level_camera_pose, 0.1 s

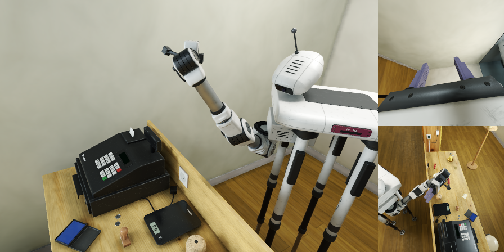R 29 227 971, 14 13 98, 3 -99 13, 63. Camera 925, 2 49 87, 100 -4 0
R507557493514513598503401513063

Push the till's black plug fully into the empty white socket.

R502564494506524597493403525063
